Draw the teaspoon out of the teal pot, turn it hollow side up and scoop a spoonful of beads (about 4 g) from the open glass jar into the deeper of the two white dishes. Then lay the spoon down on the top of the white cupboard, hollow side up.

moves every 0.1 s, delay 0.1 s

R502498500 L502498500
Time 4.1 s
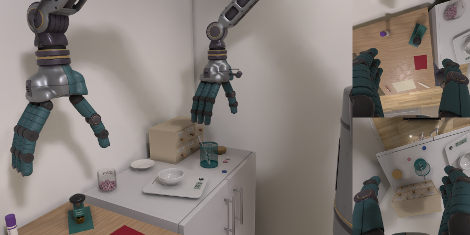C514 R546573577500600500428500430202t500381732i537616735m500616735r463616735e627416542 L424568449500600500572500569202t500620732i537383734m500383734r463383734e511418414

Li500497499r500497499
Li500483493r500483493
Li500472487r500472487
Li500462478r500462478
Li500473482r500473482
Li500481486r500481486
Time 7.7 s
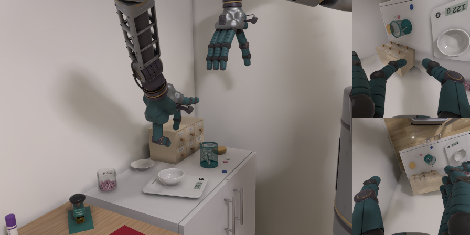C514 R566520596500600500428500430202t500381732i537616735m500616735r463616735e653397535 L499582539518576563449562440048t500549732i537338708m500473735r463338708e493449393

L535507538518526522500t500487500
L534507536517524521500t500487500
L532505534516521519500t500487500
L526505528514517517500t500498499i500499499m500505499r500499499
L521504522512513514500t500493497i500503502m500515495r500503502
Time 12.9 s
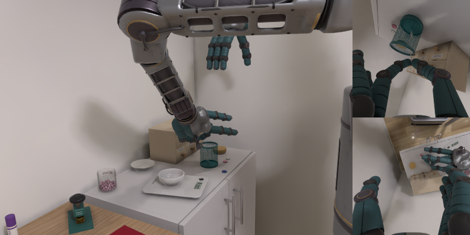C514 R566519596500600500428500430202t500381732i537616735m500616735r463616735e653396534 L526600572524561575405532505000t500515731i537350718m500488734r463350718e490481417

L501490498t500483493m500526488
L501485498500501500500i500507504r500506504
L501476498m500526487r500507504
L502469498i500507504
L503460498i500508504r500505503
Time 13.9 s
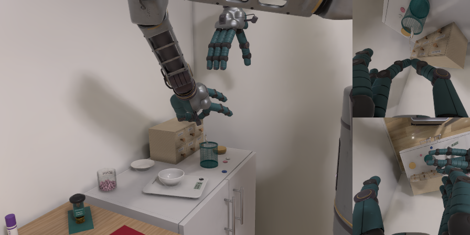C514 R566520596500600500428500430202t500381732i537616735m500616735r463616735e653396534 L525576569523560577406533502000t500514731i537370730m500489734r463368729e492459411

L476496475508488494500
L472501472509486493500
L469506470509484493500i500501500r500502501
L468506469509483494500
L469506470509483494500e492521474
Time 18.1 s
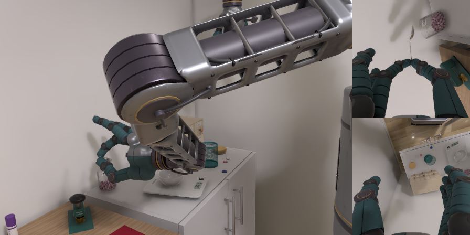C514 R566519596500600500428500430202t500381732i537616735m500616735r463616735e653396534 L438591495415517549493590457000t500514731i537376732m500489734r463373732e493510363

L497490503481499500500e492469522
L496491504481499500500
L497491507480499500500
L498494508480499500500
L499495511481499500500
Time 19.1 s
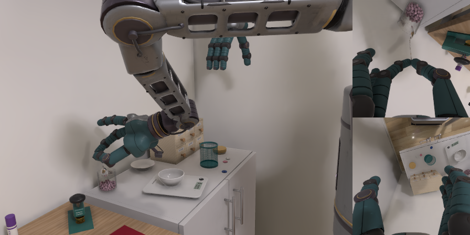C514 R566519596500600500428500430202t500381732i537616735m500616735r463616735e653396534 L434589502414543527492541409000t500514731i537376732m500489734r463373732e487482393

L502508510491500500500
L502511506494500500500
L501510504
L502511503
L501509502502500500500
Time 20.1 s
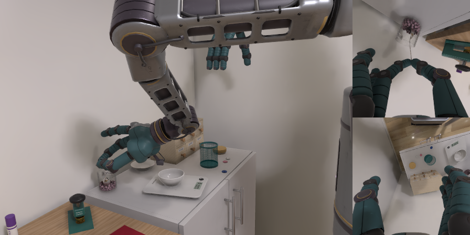C514 R566519596500600500428500430202t500381732i537616735m500616735r463616735e653397534 L434599508414545524493535407000t500514731i537376732m500489734r463373732e488488403

L500504493514501500500e499519476
L501507491515501499500e500523474
L501507489516501500500
L500504489517501500500
L500505487517501500500
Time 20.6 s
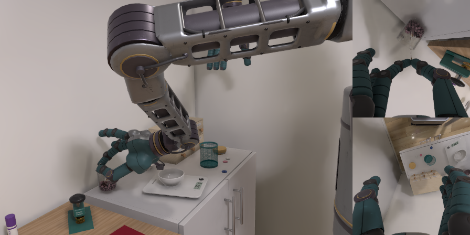C514 R566519596500600500428500430202t500381732i537616735m500616735r463616735e653396534 L434602505414539534493557418000t500514731i537376732m500489734r463373732e488498391

L500504487517501500500
L501504487517501500500e507530471
L500502487517500500500
L501502487517500500500
L500500488516501501500
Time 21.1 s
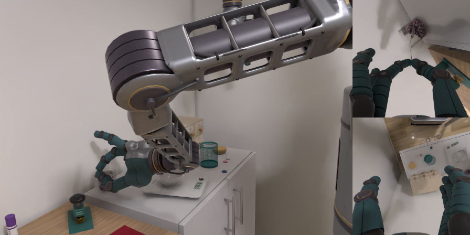C514 R566519596500600500428500430202t500381732i537616735m500616735r463616735e653396535 L434604500414529543494577436000t500514731i537376732m500489734r463373732e491511375

L501500488515501501500
L500499489515501500500
L501498489515500500500
L500495489515500500500e511523482
L501494490516500500500
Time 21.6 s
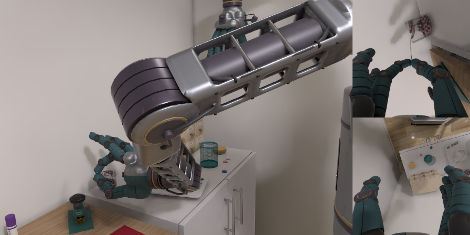C514 R566519596500600500428500430202t500381732i537616735m500616735r463616735e653396535 L434605494414514550494593463000t500514731i537376732m500489734r463373732e496522364

L500493490516500500500
L501493493516501500500
L501492494516501501500
L501493495514500501500
L502493497512500500500
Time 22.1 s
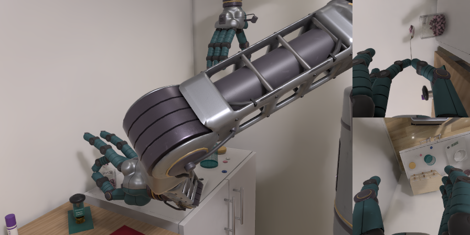C514 R566519596500600500428500430202t500381732i537616735m500616735r463616735e653397534 L434601489415500552494599490000t500514731i537376732m500489734r463373732e501532357

L501494499508500500500
L501496499505500500500
hold
hold
hold
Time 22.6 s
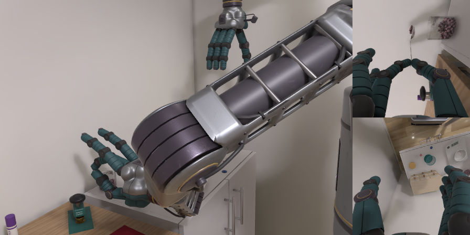C514 R566519596500600500428500430202t500381732i537616735m500616735r463616735e653397534 L434600489415493552495600504000t500514731i537376732m500489734r463373732e504536356

hold
hold
hold
hold
hold
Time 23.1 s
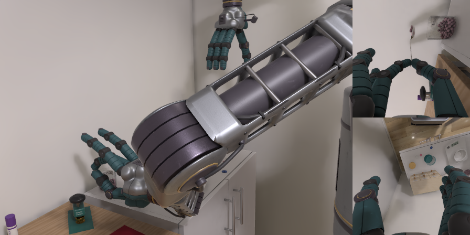C514 R566519596500600500428500430202t500381732i537616735m500616735r463616735e653397534 L434600489415493552494600504000t500514731i537376732m500489734r463373732e504536356

hold
hold
L503497499500501501500
L507497499500503501500
L512498498500506500500
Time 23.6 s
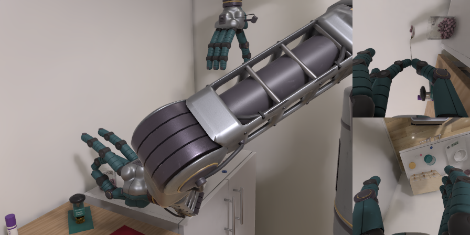C514 R566519596500600500428500430202t500381732i537616735m500616735r463616735e653397534 L434600489415493552494600504000t500514731i537376732m500489734r463373732e504536355

L517497498500508500500
L523497497499511500500e499486485
L527497497499514501500
L530497496499516501500
L530497498499516501500
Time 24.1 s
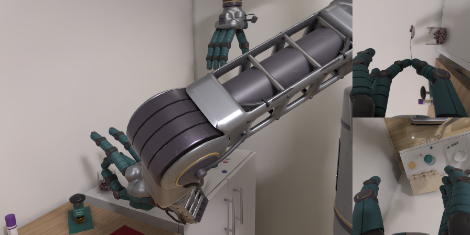C514 R566519596500600500428500430202t500381732i537616735m500616735r463616735e653397535 L444599488424494564495600503000t500514731i537376732m500489734r463373732e503530349

L531497500498516501500
L531497501498516501500
L531497502499517501500
L532497503499517501500
L531497504498516501500
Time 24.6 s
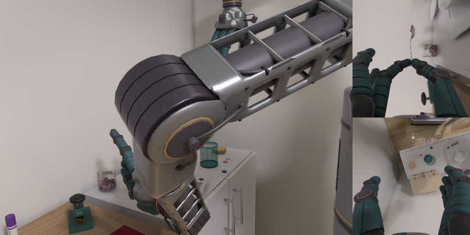C514 R566519596500600500428500430202t500381732i537616735m500616735r463616735e653397535 L460599489444495583494600502000t500514731i537376732m500489734r463373732e501518344

L530497504497515501500
L526498505495513503500
L521498504493510506500
L516499505490507508500e494479506
L511500505488504510500
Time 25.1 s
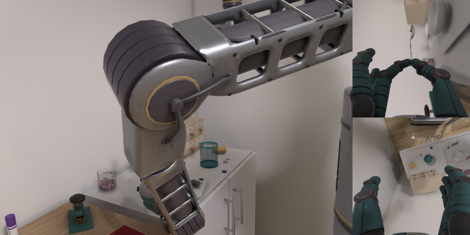C514 R566519596500600500428500430202t500381732i537616735m500616735r463616735e653397535 L474599491464499593489599497000t500514731i537376732m500489734r463373732e498507346

L508500505486502512500
L507500506485501513500
L508497507485501513500
L508496507485500513500
L508493507485500513500
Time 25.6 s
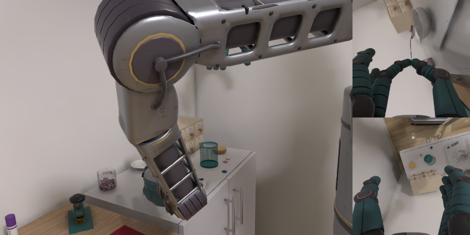C514 R566519596500600500428500430202t500381732i537616735m500616735r463616735e653396535 L478600494466514593471593476000t500514731i537376732m500489734r463373732e495495350

L509490509485500513500
L510488510485500513500
L510487510486500513500
L509487509487500511500
L508488508490500509500
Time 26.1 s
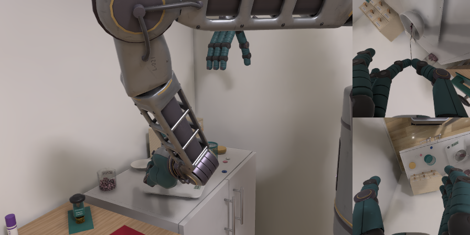C514 R566519596500600500428500430202t500381732i537616735m500616735r463616735e653396535 L481597498460531586449571451000t500514731i537376732m500489734r463373732e491479362

L507490507493500506500
L505493504495500504500
hold
hold
L501498500
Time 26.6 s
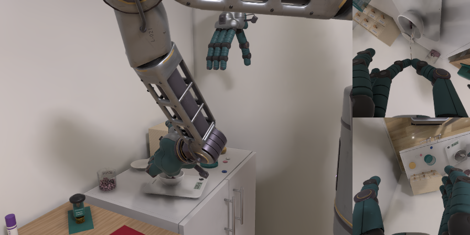C514 R566519596500600500428500430202t500381732i537616735m500616735r463616735e653396535 L484594500457538582443558443000t500514731i537376732m500489734r463373732e490470372

Lt500485493m500527486r500501500
hold
hold
Lr500502500
hold
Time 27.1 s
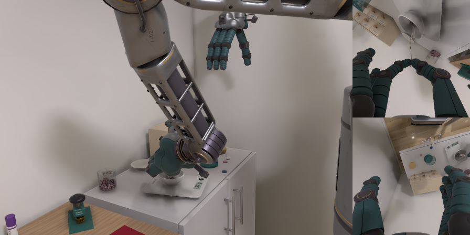C514 R566519596500600500428500430202t500381732i537616735m500616735r463616735e653396535 L484594501457538582443559443000t500514731i537376732m500489734r463374732e490470372

Lt500487495m500523489
L500497498501499498500t500489496m500520491
L498495497502497495500t500491496m500518491
L496492494504496493500t500491496m500517492e502501487
L495491493505494490500t500492497m500516493e503501483
L492491492505493487500m500515493
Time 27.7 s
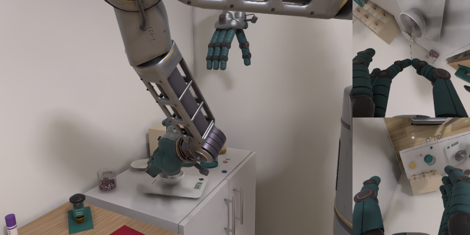C514 R566519596500600500428500430202t500381732i537616735m500616735r463616735e653396535 L483593499456538582448564443000t500514731i537376732m500489734r463376732e490469370

L490493494505492485500
L487495496505491485500t500493497m500514494
L486499498504490485500
L484501500503490484500
L483502502503490484500
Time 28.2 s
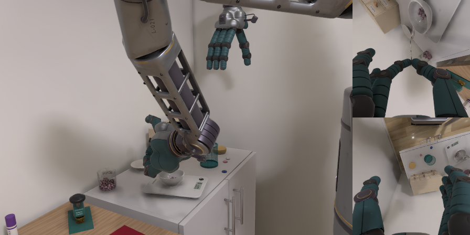C514 R566519596500600500428500430202t500381732i537616735m500616735r463616735e653397534 L477591497454543578476579443000t500515732i537376732m500489734r463376732e492467363

L483504502503490484500m500513494
L483504501502490484500e500498500
L482504501502490484500e500497501
L483503502502490484500e500496502
L483504502502490484500e500497504
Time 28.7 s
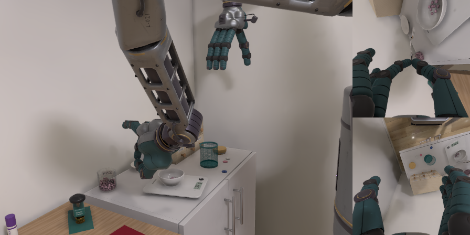C514 R566519596500600500428500430202t500381732i537616735m500616735r463616735e653396535 L467594497454552572511584446000t500515732i537376732m500489734r463376732e492465362

L482503502502490484500e500496505
L482503502502490484500e500496506
L482505501502490485500
L485509501502490486500
L488514501502492487500
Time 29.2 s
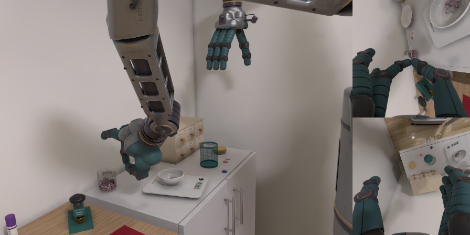C514 R566520596500600500428500430202t500381732i537616735m500616735r463616735e653397534 L457598498458562566544578455000t500515732i537376732m500489734r463376732e493463363

L491521501501493489500
L493527500501494491500
L498532500501495493500
L500533499501496495500
L502529498500497497500e496531503
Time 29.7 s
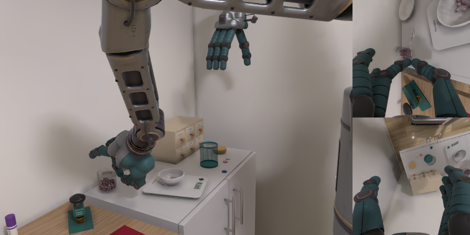C514 R566519596500600500428500430202t500381732i537616735m500616735r463616735e653397534 L452611499463568563564568464000t500515732i537376732m500489734r463376732e491470366

L502522498500498498500
L501514499
L502509500500499499500
L502504500
hold
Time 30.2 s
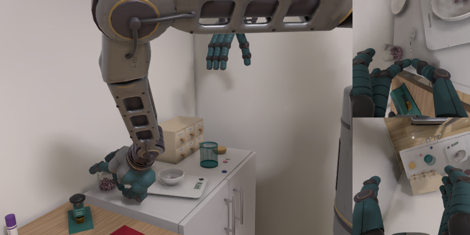C514 R566519596500600500428500430202t500381732i537616735m500616735r463616735e653396535 L453622498464570562568565466000t500515732i537376732m500489734r463376732e490481366

L501499499
hold
hold
hold
L500497500t500496499m500507497
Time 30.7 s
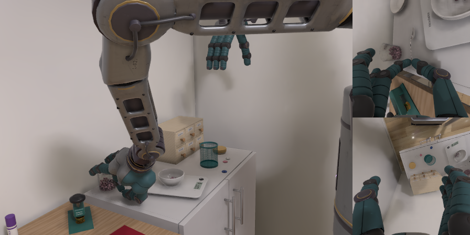C514 R566519596500600500428500430202t500381732i537616735m500616735r463616735e653396535 L453623498464570562568565467000t500515732i537376732m500489734r463376732e490482366

L500496501t500499500m500501500
L499495501t500501500m500499500
L499496501t500502500m500499500
L499496501t500503499m500498499
L500496501m500498499
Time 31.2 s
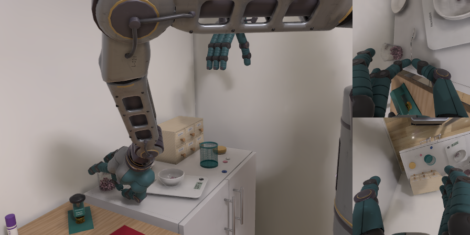C514 R566519596500600500428500430202t500381732i537616735m500616735r463616735e653396535 L452622499464570562568565467001t500516732i537376732m500487735r463376732e489481367

L501494500t500508500i500485493m500492500r500485493
L502491498t500513500i500478488m500487500r500473485
L503485496t500517500i500478487m500483500r500474485
L504480495t500519500i500479486m500482500r500477484
L505471493t500519500i500483488m500481500r500484488
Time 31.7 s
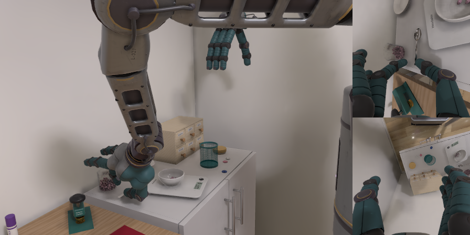C514 R566519596500600500428500430202t500381732i537616735m500616735r463616735e653396535 L452618498464570562568565467030t500531732i537354720m500472734r463351718e490478366

L506463491i500486490r500489491
L507456489i500491493r500494495
L508454488
L507457489e511462491
L505463491r500499499
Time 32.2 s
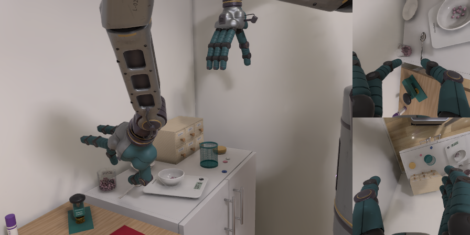C514 R566519596500600500428500430202t500381732i537616735m500616735r463616735e653396535 L455599492464570562568565467062t500547732i537337708m500456734r463337707e493459362

L504474494i500499499
L503481497
hold
L501495500i500498498
hold
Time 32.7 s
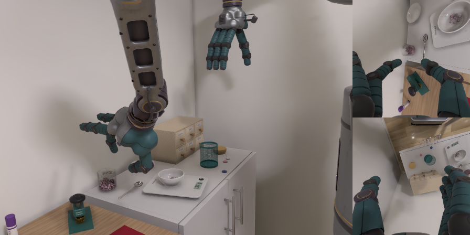C514 R566519596500600500428500430202t500381732i537616735m500616735r463616735e653396535 L456589490464570562569565467062t500547732i537338709m500456734r463336706e498447360

Li500497497
hold
hold
hold
hold
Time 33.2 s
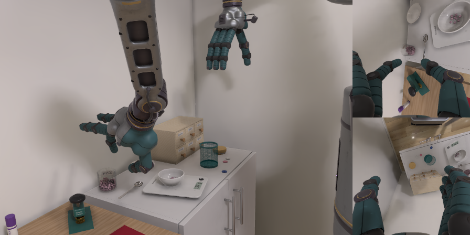C514 R566519596500600500428500430202t500381732i537616735m500616735r463616735e653396535 L456589490464570562568565467062t500547732i537339709m500456734r463336706e498447359

hold
hold
hold
hold
hold
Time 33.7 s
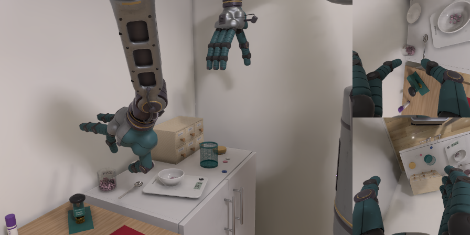C514 R566519596500600500428500430202t500381732i537616735m500616735r463616735e653396534 L456589490464570562568565467062t500547732i537339709m500456734r463336706e498447359

done
